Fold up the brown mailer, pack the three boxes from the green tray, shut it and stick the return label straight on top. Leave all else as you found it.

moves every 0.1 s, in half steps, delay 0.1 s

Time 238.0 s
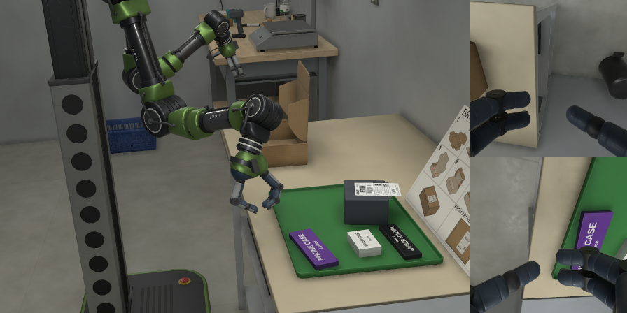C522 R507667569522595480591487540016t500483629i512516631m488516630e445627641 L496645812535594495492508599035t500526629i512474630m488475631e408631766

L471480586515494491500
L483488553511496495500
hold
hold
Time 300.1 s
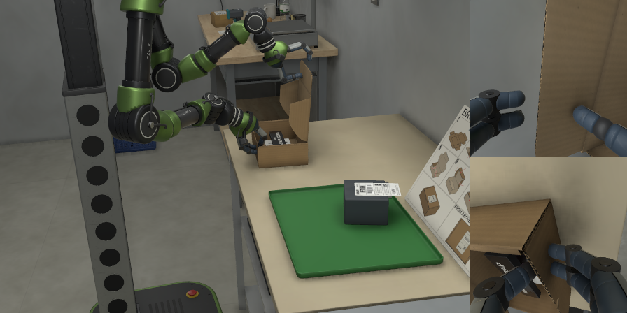C522 R508679705532585541405531508000t500492644i512507645m488508646e429621611 L554623737588547505453588497047t500533629i512469631m488468631e438623742

L492534500501500496500t500500501
L487536501502500492500
R498506498 L482528500501500486500
L478514499500500482500
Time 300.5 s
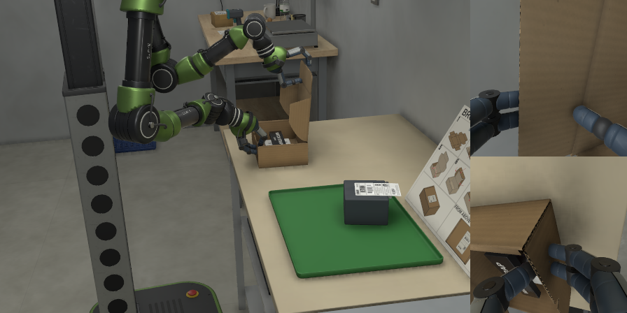C522 R508679705532585541405531508000t500492644i512508645m488508646e429621611 L553628737589545505455589497047t500533630i512469631m488468631e434624742

L474504498502500474500
L474502498502500466500
L474502498503500462500
L476502499503500460500
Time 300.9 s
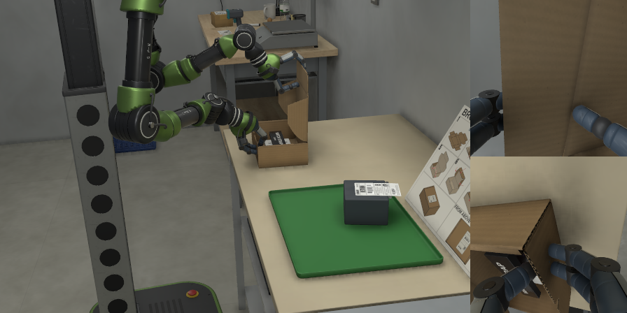C522 R508679705532586541405531508000t500492644i512508646m488508646e429621611 L549630737595532506469595498047t500533630i512468631m488468631e421625743

L478502499503500460500
L482506500501500459500
L484506500501500459500
L484508500503500460500
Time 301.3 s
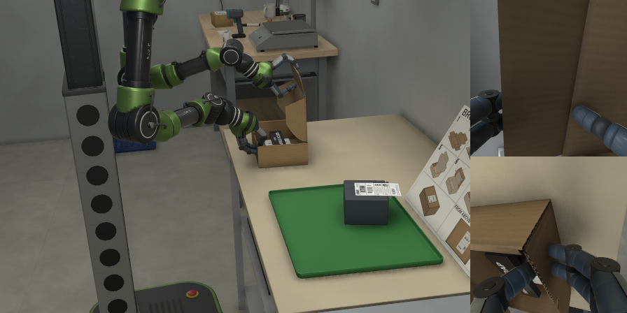C522 R508679705532585541405531508000t500492644i512507646m488508646e429621611 L545630736599508506492600500048t500533629i512468631m488468631e408625745

L485510501503500460500m500501499
L487514501504500458500t500501500
R500508498 L487518501502500457500i500502499
L485524501503500460500t500502501m500502499
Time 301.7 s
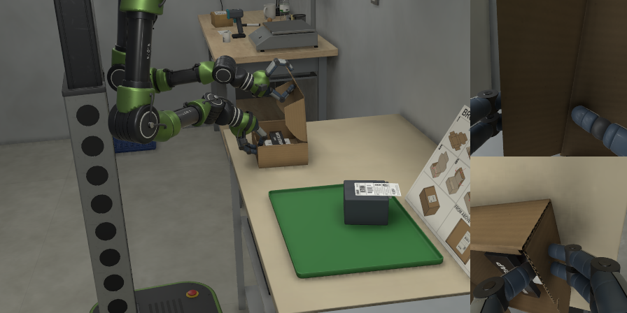C522 R508679705532585541405531508000t500492644i512507646m488508646e429621611 L543630736599484506516599501047t500531629i512467631m488467631e400623747

L484532500502500466500
L482538498502502472500t500504502m500503499
L488532497500502482500i500503499
Lm500504499
